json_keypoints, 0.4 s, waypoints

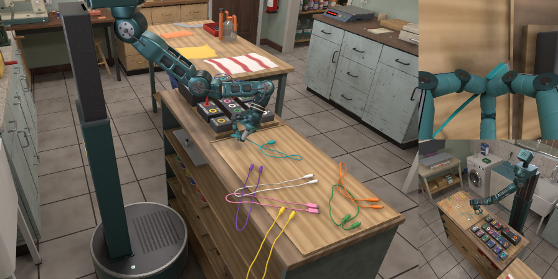R 443 -246 930, -24 39 -89, 51 83 22, 2, tips 0 -11 136, 5 3 134, -9 5 136. Base. Camera -180 -1329 1717, 34 77 -54, 92 -40 1
{"arm": {"points": [471.7, -292.7, 1036.7, 437.3, -255.2, 927.5, 448.4, -237.2, 932.3], "thumb": [0.0, -10.7, 135.8], "index": [5.1, 3.0, 133.8], "middle": [-9.4, 5.4, 135.8]}, "base": [0.0, 0.0, 0.000]}

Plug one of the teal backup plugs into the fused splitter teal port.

{"arm": {"points": [482.9, -290.2, 1048.9, 441.5, -252.1, 942.5, 450.0, -234.7, 947.3], "thumb": [0.0, -4.1, 131.8], "index": [-1.4, -1.0, 129.3], "middle": [-0.3, 0.4, 129.3]}}
